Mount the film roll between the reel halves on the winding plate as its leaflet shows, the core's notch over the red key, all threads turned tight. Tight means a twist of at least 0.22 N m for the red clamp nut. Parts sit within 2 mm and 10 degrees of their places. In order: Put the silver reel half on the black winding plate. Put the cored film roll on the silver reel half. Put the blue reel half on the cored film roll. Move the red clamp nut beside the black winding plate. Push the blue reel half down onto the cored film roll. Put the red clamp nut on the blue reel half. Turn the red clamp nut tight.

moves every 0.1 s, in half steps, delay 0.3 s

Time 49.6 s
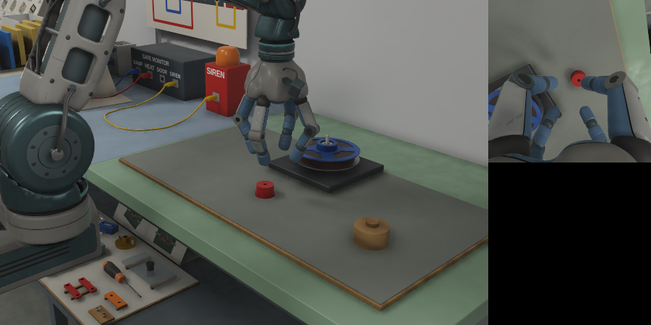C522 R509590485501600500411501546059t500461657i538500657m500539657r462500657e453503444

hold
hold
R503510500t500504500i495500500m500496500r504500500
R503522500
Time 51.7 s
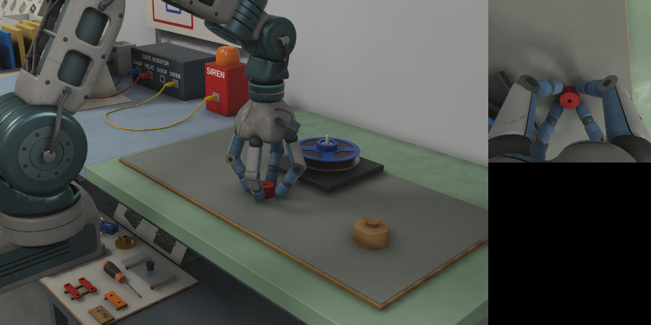C522 R506604483500600500408500538035t500473657i527500658m500527657r472500657e454505445

Rt500502499i496500498m500496498r504500498
Rt500507496i487500494m500488494r512500494
Rt500512493i480500489m500480489r520500489
Rt500514493i477500488m500478489r522500489
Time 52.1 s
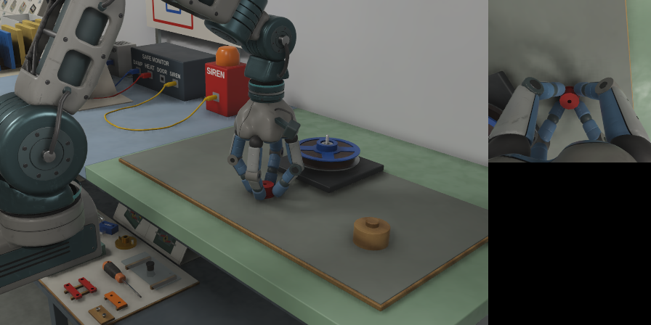C522 R506603482500600500408500538028t500477658i523500658m500524658r476500658e454505445

R500492500i478500488m500479489
R502476501
R508456506500496500500
R517438514500488500500t500512494
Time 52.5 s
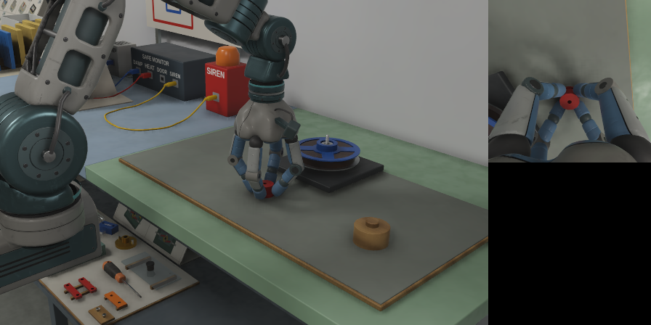C522 R506604482500600500408500538025t500478656i521500657m500522657r478500657e454505445

R535432530500472500500
R557434551500454500500
R574448568499442502500e563526552
R586464576499438502500e577538565
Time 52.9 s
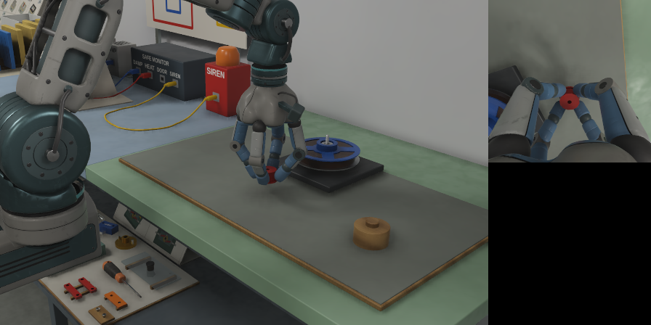C522 R508595484500600500406500535025t500478656i521500657m500522657r478500657e453503444

R583480574500438500500
R576490569500438500500
R564496558501444498500
R547500544501454498500
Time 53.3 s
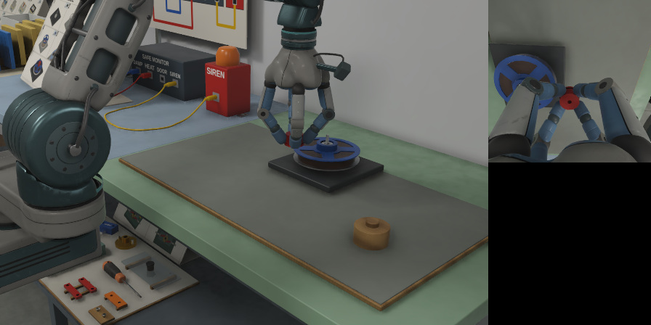C522 R524583498500600500400500492025t500478656i521500657m500522657r478500657e469509457

R529500525501470498500
R513500512
hold
hold
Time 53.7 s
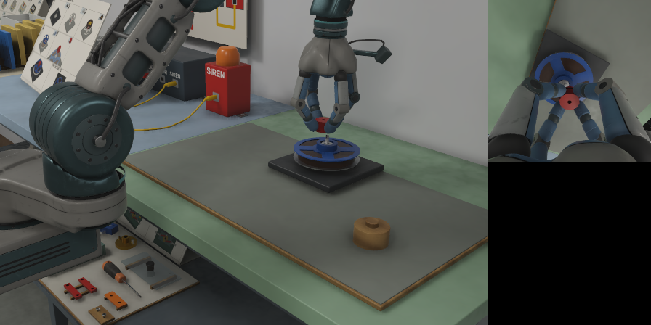C522 R536582509499600500410499456025t500478656i521500657m500522657r478500657e479515467

hold
R501504498498504499500
R501506498498508499500
R498510499
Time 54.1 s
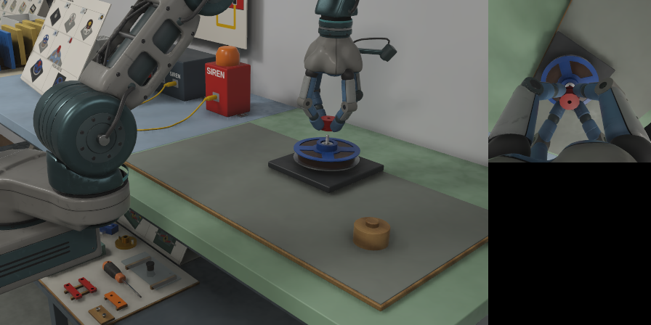C522 R537582510500600500411500454025t500478656i521500657m500522657r478500657e479515467

R498512499
R500514500
R502514501
R500514500
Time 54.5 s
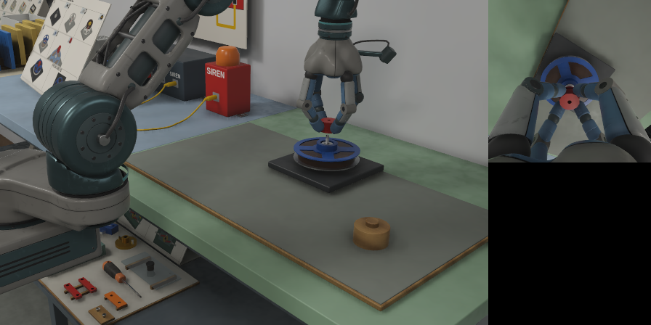C522 R537584510500600500410500457025t500478656i521500657m500522657r478500657e479515467

R498516499
R500520500
R502514501
R502504501
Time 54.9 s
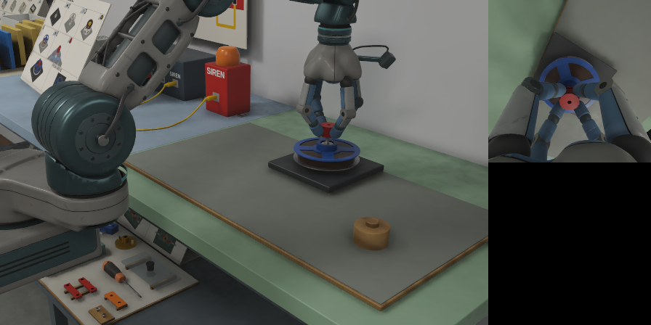C522 R537586510501600500410500457025t500478656i521500657m500522657r478500657e479516467

hold
hold
R502500501501516498500
R502500501501538498500
